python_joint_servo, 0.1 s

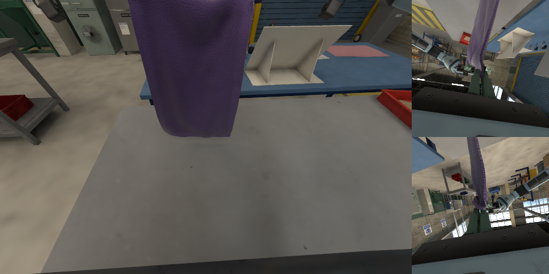R joints 144 39 -93 69 -20 64 -56, 601 -115 460, 10 94 -34, -99 10 0, 3. L joints 147 38 -98 70 -18 60 -56, 608 108 460, 14 -93 -35, 99 15 -1, 5. Torso joints 377. Base. Head -3 48. Camera 203 -4 477, 67 -3 -74, -5 -100 0
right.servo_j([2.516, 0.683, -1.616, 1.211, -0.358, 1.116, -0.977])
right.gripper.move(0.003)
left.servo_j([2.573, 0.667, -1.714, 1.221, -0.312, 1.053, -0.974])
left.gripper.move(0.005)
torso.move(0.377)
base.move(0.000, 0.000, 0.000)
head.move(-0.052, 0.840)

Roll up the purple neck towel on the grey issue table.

right.servo_j([2.517, 0.654, -1.632, 1.164, -0.391, 1.062, -0.950])
right.gripper.move(0.002)
left.servo_j([2.556, 0.612, -1.723, 1.113, -0.317, 1.050, -0.985])
left.gripper.move(0.003)
